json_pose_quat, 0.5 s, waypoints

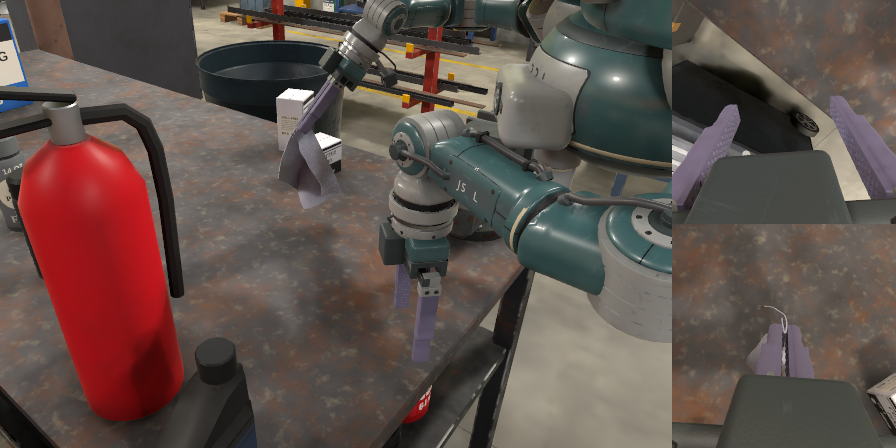R 407 -300 1094, 61 8 -79, 13 -99 0, 3. L 317 135 1011, 0 0 -100, 0 -100 0, 80. Camera 467 591 1440, -11 -84 -53, -99 13 1
{"right": {"position": [0.407, -0.300, 1.094], "rotation": [0.020, -0.944, -0.061, -0.324], "gripper": 0.003}, "left": {"position": [0.317, 0.135, 1.011], "rotation": [0.000, 1.000, 0.000, 0.000], "gripper": 0.080}}

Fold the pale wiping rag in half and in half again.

{"right": {"position": [0.404, -0.261, 1.093], "rotation": [0.012, -0.949, -0.039, -0.312], "gripper": 0.005}}
